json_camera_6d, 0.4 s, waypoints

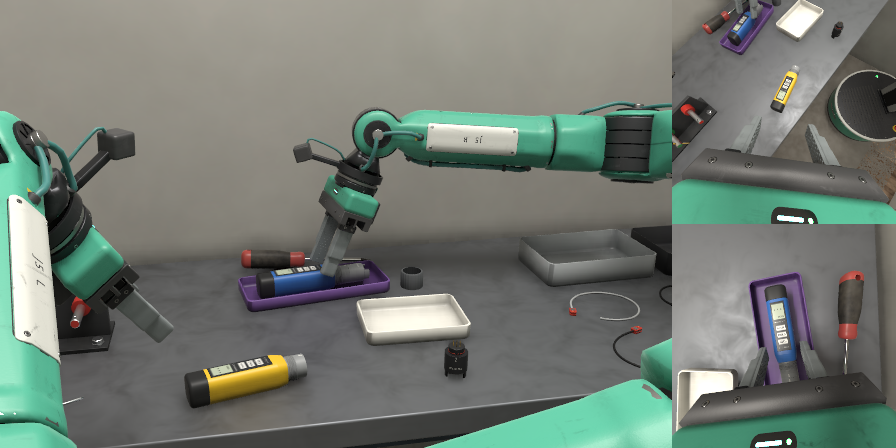R -18 56 1090, -37 91 19, -30 -31 90, 47. L -191 82 702, 37 59 72, 62 42 -67, 65. Camera 469, -1 -94 -34
{"right": {"position": [-0.018, 0.056, 1.090], "rotation": [-0.880, -0.277, -0.386, -0.298, -0.311, 0.902], "gripper": 0.047}, "left": {"position": [-0.191, 0.082, 0.702], "rotation": [0.695, -0.687, 0.212, 0.617, 0.419, -0.666], "gripper": 0.065}}

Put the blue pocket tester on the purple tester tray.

{"right": {"position": [0.012, -0.021, 1.074], "rotation": [-0.879, -0.277, -0.388, -0.298, -0.315, 0.901], "gripper": 0.047}, "left": {"position": [-0.191, 0.082, 0.702], "rotation": [0.695, -0.687, 0.212, 0.618, 0.419, -0.666], "gripper": 0.065}}
